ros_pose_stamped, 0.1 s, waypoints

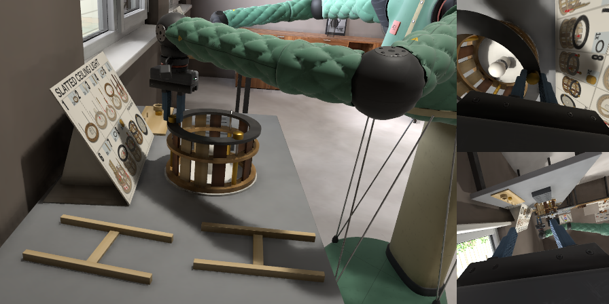R 702 -524 972, 15 89 -42, -99 17 1, 66. L 832 247 919, 0 0 -100, 92 -40 0, 25. Camera 791 1214 1259, -10 -91 -41, -99 8 8
right_pose: {position: {x: 0.7023, y: -0.5238, z: 0.9725}, orientation: {x: -0.542, y: 0.647, z: 0.348, w: 0.408}}
right_gripper: {position: 0.0663}
left_pose: {position: {x: 0.8324, y: 0.2470, z: 0.9188}, orientation: {x: -0.837, y: -0.547, z: 0.001, w: 0.002}}
left_gripper: {position: 0.0248}

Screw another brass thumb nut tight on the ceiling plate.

right_pose: {position: {x: 0.7017, y: -0.5239, z: 0.9730}, orientation: {x: -0.542, y: 0.646, z: 0.349, w: 0.409}}
left_pose: {position: {x: 0.8315, y: 0.2452, z: 0.9189}, orientation: {x: -0.992, y: -0.125, z: 0.004, w: 0.003}}
left_gripper: {position: 0.0002}
